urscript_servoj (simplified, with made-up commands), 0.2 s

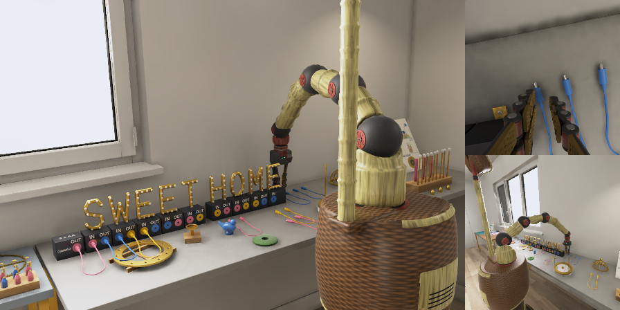R joints 17 55 19 56 0 47 -8, 772 -222 45, 5 -1 -100, -15 -99 0, 22. Torso joints 244. Base. Camera -816 1037 671, 82 -52 -22, -54 -84 -3
servoj([0.2929, 0.9669, 0.3321, 0.9709, 0.0045, 0.8144, -0.1410])
rq_move(213)
set_torso([0.244])
set_base([0.000, 0.000, 0.0000])

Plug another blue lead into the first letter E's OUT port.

servoj([0.2909, 0.9656, 0.3329, 0.9722, 0.0045, 0.8131, -0.1390])
